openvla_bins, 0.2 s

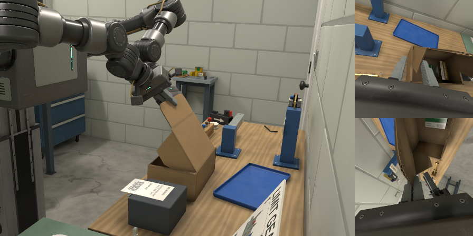R -16 -46 1006, 61 51 61, -79 44 42, 2. L 30 -6 1146, 64 74 -22, -45 13 -88, 36. Base. Camera 482, 4 -96 -27

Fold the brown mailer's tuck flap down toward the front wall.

128 128 128 128 128 128 0 139 115 138 126 133 154 107 128 128 128
